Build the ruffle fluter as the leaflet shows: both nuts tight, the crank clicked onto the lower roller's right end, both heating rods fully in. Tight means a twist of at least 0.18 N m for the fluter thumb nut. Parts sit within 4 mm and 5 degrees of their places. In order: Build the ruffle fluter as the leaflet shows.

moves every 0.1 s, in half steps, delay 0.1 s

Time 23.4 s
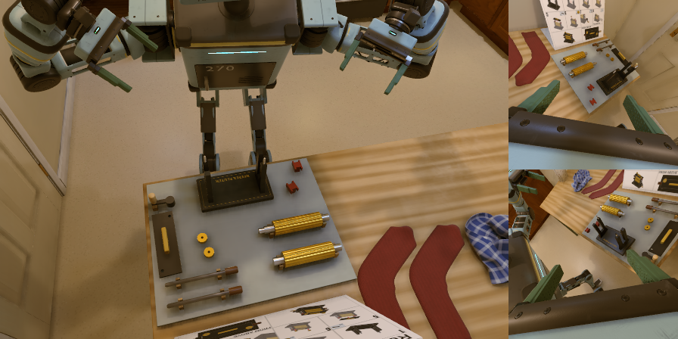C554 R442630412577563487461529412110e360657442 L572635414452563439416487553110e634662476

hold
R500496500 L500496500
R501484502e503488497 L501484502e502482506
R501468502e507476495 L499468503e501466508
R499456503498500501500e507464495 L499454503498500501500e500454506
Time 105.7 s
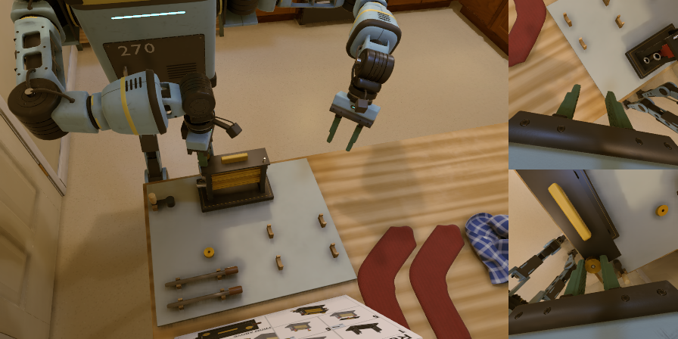C554 R476681387501600501479502402024e400630377 L565678400478591465415499552044e581620496

R504498499500604500500
R504498499502602499500
R504498499502602499500
R504498499500602500500
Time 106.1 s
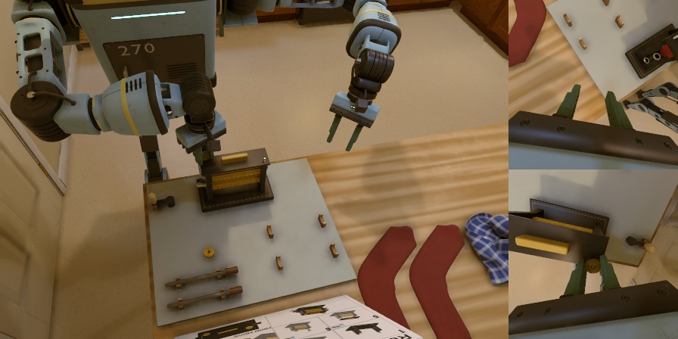C554 R476681387501600501417502445024e400632377 L565678400478591465415499552044e581620496

R504498499500602500500
R502498499500602500500
R502498499500602500500
R502498499500602500500
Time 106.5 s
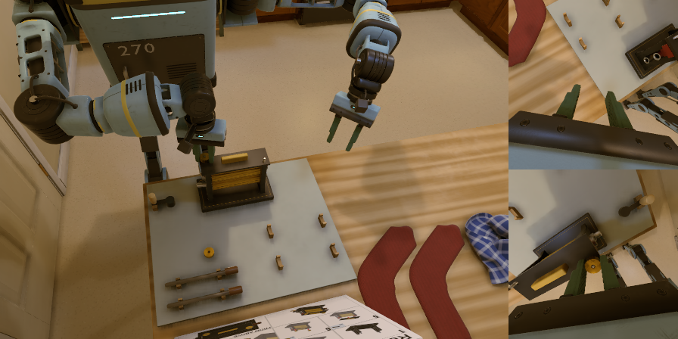C554 R476681387501600501402501518024e400634378 L565678400478591465415499552044e581620496

R502498499502602499500
R502498499502604499500
R502498499500580500500
R502498499500538500500
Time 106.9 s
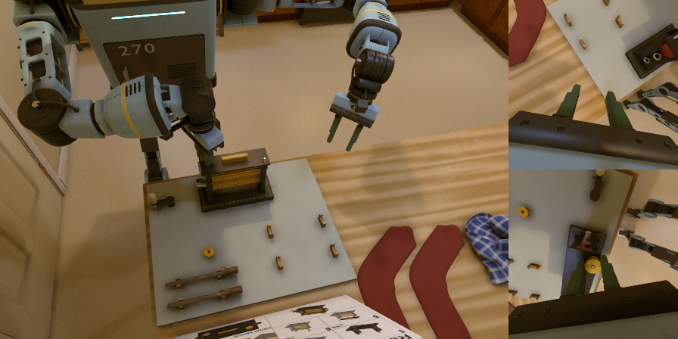C554 R476681387501600502443499582024e400637378 L565678400478591465415499552044e581620496

hold
hold
R502498499500500500511
hold
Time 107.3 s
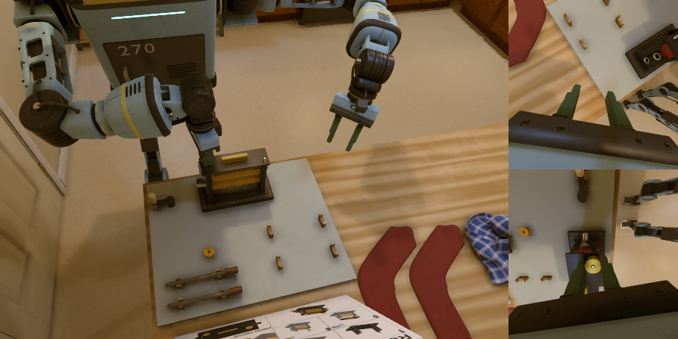C554 R476681387501600501457499590024e401638379 L565678400478591465415499552044e581620496

hold
hold
R500500500500492500500
R500500500500456500500
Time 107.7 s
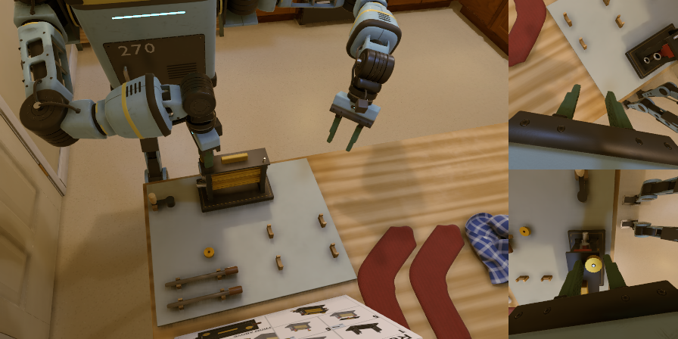C554 R477681387501600501458499591035e401638379 L565678400478591465415499552044e581620496

R500500500500416500500
R500500500500398500500
R498500501500396500500
R497500499500396500500
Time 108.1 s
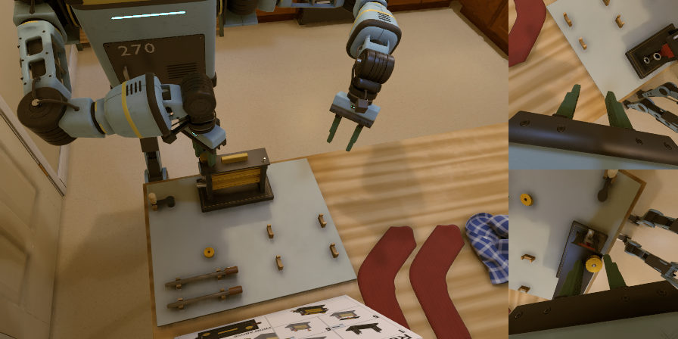C554 R477681387501600502418500557035e401636378 L565678400478591465415499552044e581620495

R499500498499396498500
R500500500499396498500
R500500500500396500500
R500500500498396501500
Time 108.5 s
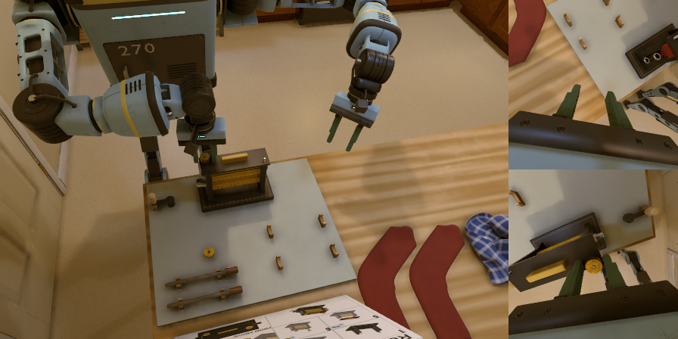C554 R476681387501600502402502482035e400633377 L565678400478591465415499552044e581620495

R501500502499396498500
R500500500500396500500
R499500498500396500500
R500500500499396498500
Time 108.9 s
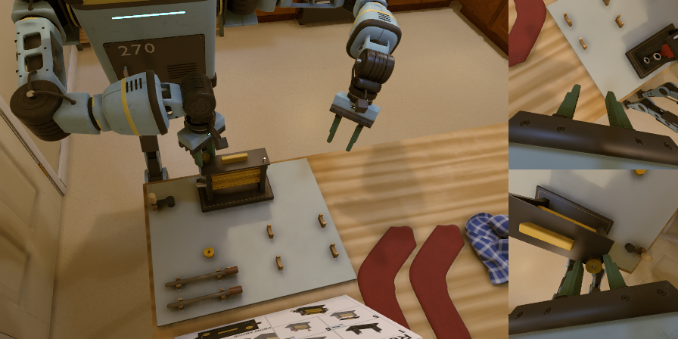C554 R476681387501600502443502418035e400630377 L565678400478591465415499552044e581620495

R500500500499396498500
R500500500500394500500
R500500500500394500500
R500500500500396500500
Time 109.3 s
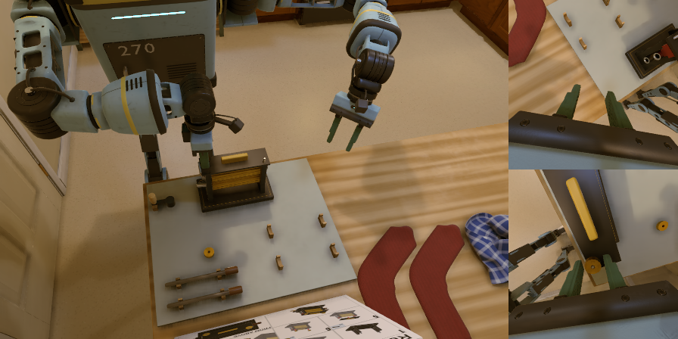C554 R476681387501600502518501402035e400629377 L565678400478591465415499552044e581620496

R500500500500396500500
R500500500500396500500
R500500500499402498500
R500500500500438500500
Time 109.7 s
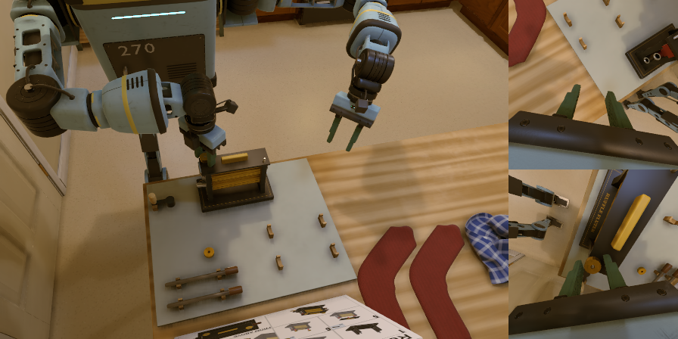C554 R477681387501600502582500443035e400627376 L565678400478591465415499552044e581620496

R500500500500480500500
hold
hold
R500500500500500500500
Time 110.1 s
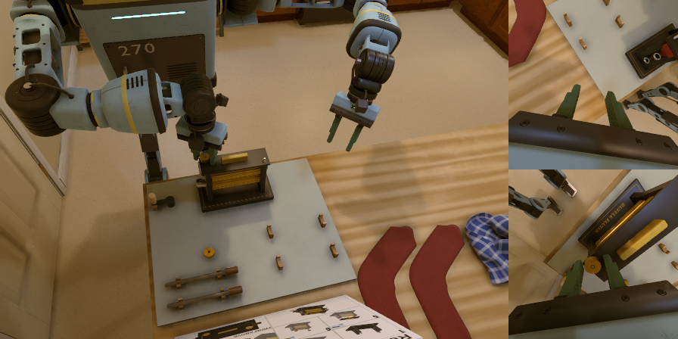C554 R477681387501600502595499468035e400626376 L565678400478591465415499552044e581620496

R500500500500500500465
hold
hold
hold
R502500499500522500500
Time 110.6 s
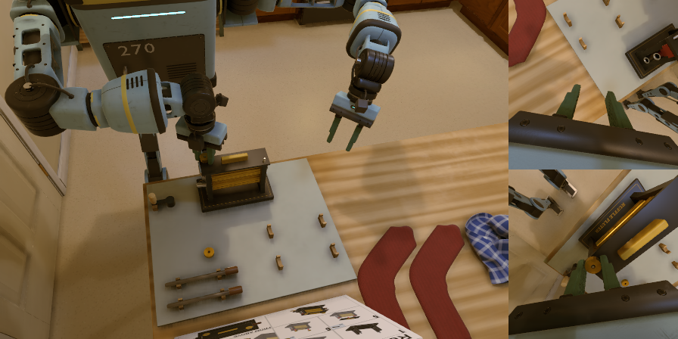C554 R476681387501600502595500468025e400626376 L565678400478591465415499552044e581620496

R502500499500560500500
R502500499500586500500
R502500499500594500500
R502500499500594500500
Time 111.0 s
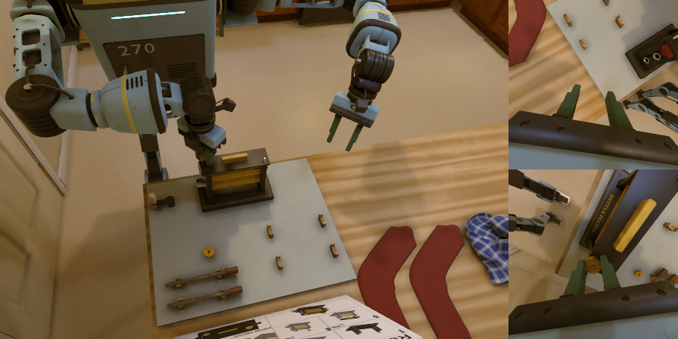C554 R476681387501600502576500435025e400627376 L565678400478591465415499552044e581620496

R502500499500594500500
R502498499500596500500
R502498499500596500500
R502498499502596499500
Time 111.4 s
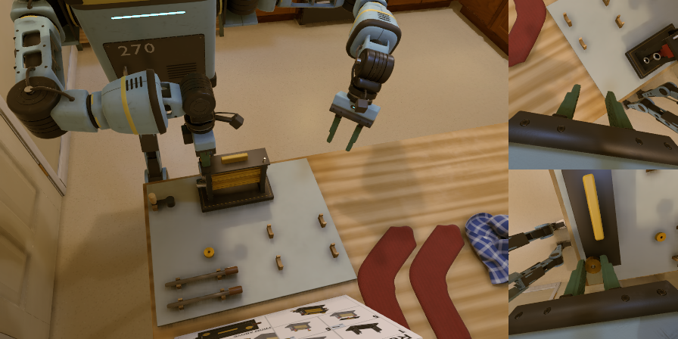C554 R476681387501600501516501401025e400629376 L565678400478591465415499552044e581620496

R502498499502596499500
R502498499502574499500
R502498499500536500500
hold
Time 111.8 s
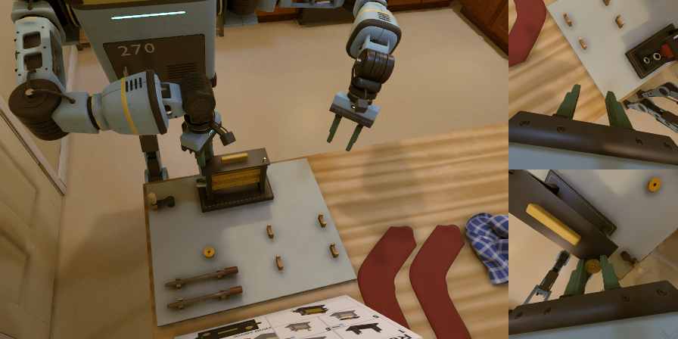C554 R476681387501600501453502412025e400630377 L565678400478591465415499552044e581620496

hold
R502498499502546499500
R502498499502582499500
R502498499500562500500
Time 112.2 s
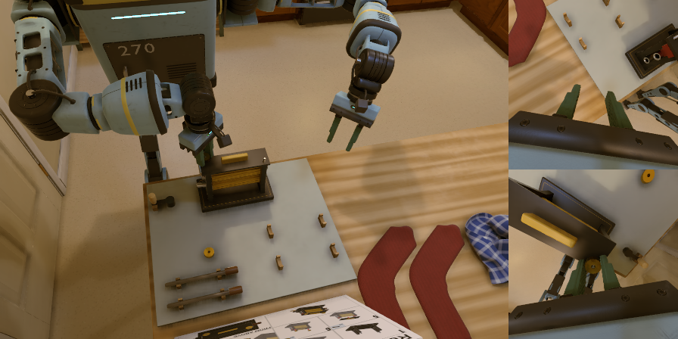C554 R476681387501600501438502421025e400631377 L565678400478591465415499552044e581620496

hold
hold
hold
R502498499502526499500
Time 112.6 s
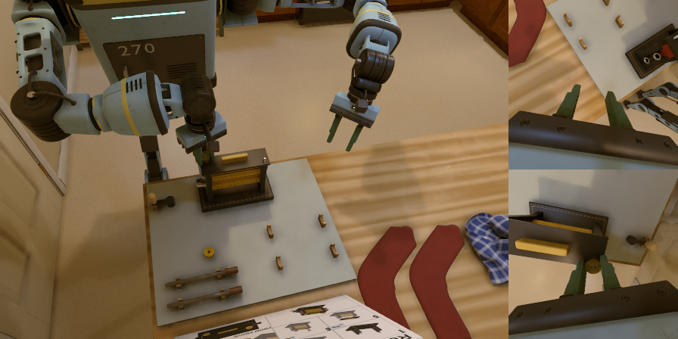C554 R476681387501600501420502440025e400631377 L565678400478591465415499552044e581620496

R502498499502546499500
R501498502500536500500
hold
hold
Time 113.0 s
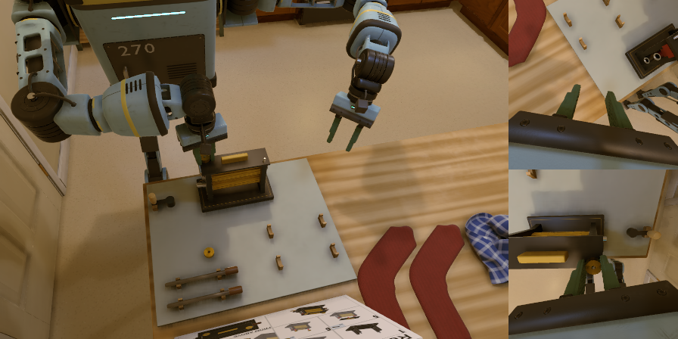C554 R476681386501600501409502459025e400632377 L565678399478591465415499552044e581620495

hold
R501500502500524500500
R501500502500544500500
R501500502502534499500
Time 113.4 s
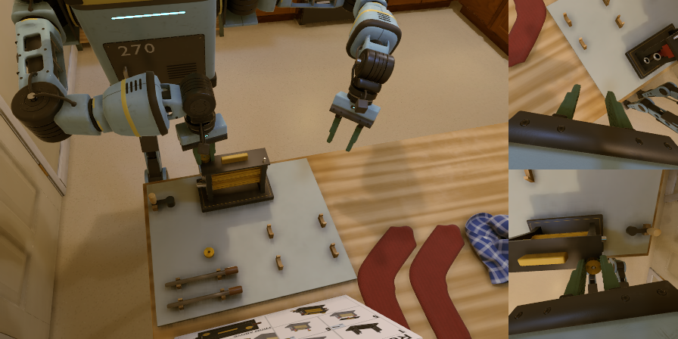C554 R476681386501600501406501466025e400632377 L565678400478591465415499552044e581620496

hold
hold
R501500502500504500511
hold
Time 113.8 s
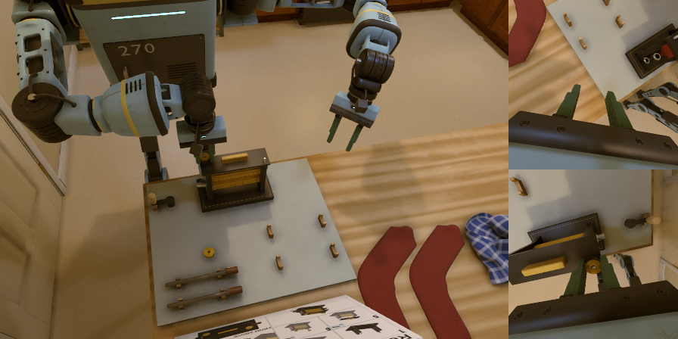C554 R476681386501600502402501479024e400633377 L565678400478591465415499552044e581620496

hold
R500500500
R500498500
R499484498
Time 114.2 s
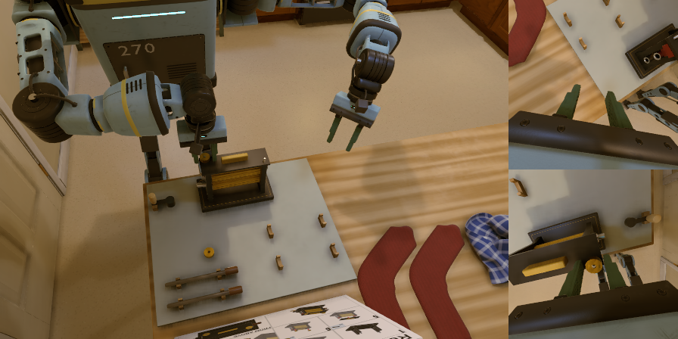C554 R476681387501600502402501481035e400633377 L565678400478591465415499552044e581620496

R496470495500498500509
R482464481495492498500
R467466464489484494500
R457474450486476491500
